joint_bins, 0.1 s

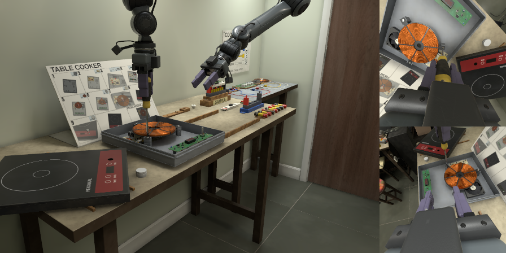R joints 37 20 -85 71 -21 8 30, 397 105 1000, 6 84 -54, 100 -7 0, 46. L joints 64 48 -106 81 -53 -11 -33, 440 343 1000, -1 0 -100, -43 90 0, 30. Torso joints 731. Base. Camera -270 1019 1195, 59 -75 -30, -78 -62 2

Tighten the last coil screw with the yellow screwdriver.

128 128 128 128 128 128 128 125 134 127 118 129 133 130 87 0 128 128 128 128
